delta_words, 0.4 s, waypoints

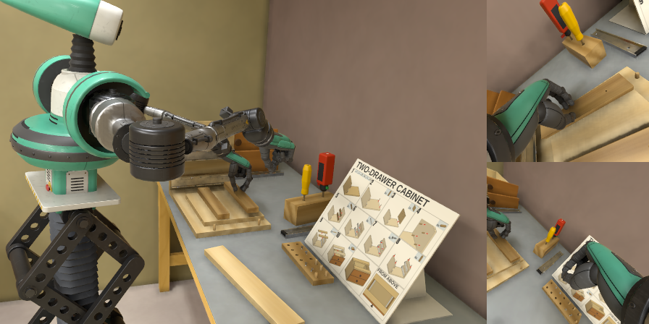R 101 379 1186, 7 95 30, 71 -26 65, 0, tips 14 40 124, 17 51 125, 6 44 68, -10 41 61, -21 41 55. L 15 560 1502, 0 100 -1, -94 0 -35, 12, tips 15 -33 125, 23 -61 125, 6 -60 125, -10 -40 66, -21 -39 59. Base. Camera 646, 2 30 95, 100 -5 0

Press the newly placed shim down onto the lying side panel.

R right 0 tipaway 0t501503499i500497499m500500500r500500500l500500500 L down 14 near 1 close 1t500500500i500500500m500500500r500500499l500500500
